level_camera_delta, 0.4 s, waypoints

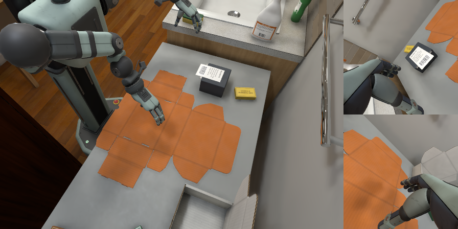R -70 644 422, 0 100 -1, 77 -1 -63, 81, tips 13 -10 103, 18 89 104, 3 90 105, -11 90 102. L 65 550 790, 0 100 0, -91 0 41, 81, tips 13 10 103, 18 -89 104, 3 -89 105, -11 -90 102. Base. Camera 773, 0 84 54, 100 0 0

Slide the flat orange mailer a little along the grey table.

R512590525499515499500 L500500500 B500500500
